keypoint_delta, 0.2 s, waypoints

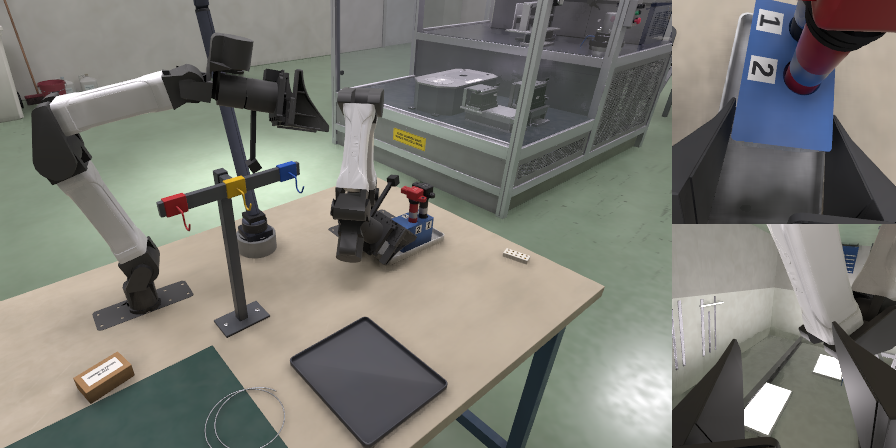R -39 285 855, 93 24 27, -34 31 89, 75. L 165 592 972, 61 67 42, 56 0 -83, 75. Camera 1493, 0 51 86, 100 1 0

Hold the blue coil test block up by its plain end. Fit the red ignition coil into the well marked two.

R500500500 L500502499499501498498503498
